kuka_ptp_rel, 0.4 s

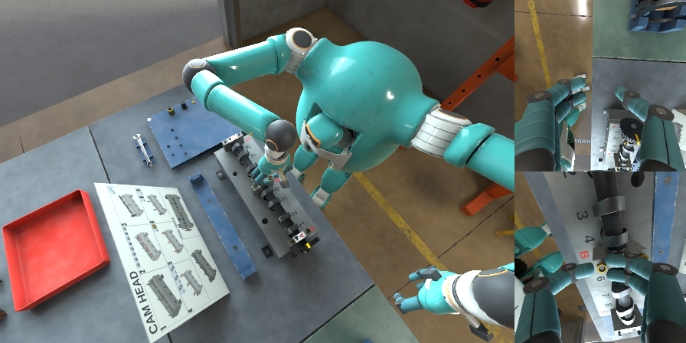R joints 101 44 -65 116 97 -97 118, 367 -42 146, 5 -2 -100, 90 -42 6, 15, tips 0 -17 128, 12 15 130, -12 16 130. L joints 132 99 -108 109 -67 94 17, 384 391 228, -1 1 -100, 97 -26 -1, 42, tips 0 31 145, 12 -29 146, -12 -29 147. Torso joints 472. Base. Camera 597 123 822, -29 -29 -91, -68 73 -1

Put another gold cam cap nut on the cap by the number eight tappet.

R: PTP_REL {A1 0.87, A2 0.54, A3 0.93, A4 -0.22, A5 1.40, A6 -0.83, A7 -0.51}
R: GRIP(15.2)
R: SET_thumb({thumb_x 0.0, thumb_y 0.6, thumb_z 1.0})
R: SET_middle({middle_x 0.0, middle_y -1.1, middle_z 0.0})
L: GRIP(42.5)
